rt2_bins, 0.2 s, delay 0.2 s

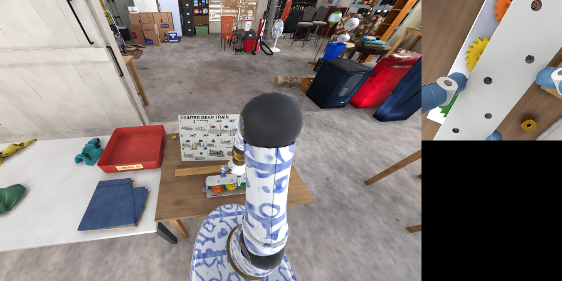R 363 -24 107, 0 0 -100, 100 0 0, 78, tips 0 -35 148, 44 29 147, -44 28 147. Base. Camera 19 142 779, 68 -8 -73, -11 -99 0

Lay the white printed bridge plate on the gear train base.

0 127 128 127 128 128 128 142 128 128 128 128 128 128 128 128 128 128 128 128
